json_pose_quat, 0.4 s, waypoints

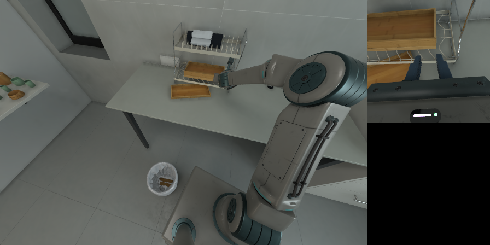R 685 300 941, 78 25 -57, 30 -95 -2, 30. Base. Head 29 55. Camera -14 185 1413, 51 28 -82, 48 -88 0
{"arm": {"position": [0.685, 0.300, 0.941], "rotation": [0.077, -0.877, -0.129, -0.456], "gripper": 0.030}, "base": [0.000, 0.000, 0.000], "head": [0.504, 0.956]}

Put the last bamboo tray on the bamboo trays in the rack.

{"arm": {"position": [0.667, 0.343, 0.871], "rotation": [0.133, -0.843, -0.247, -0.458]}, "head": [0.502, 0.956]}
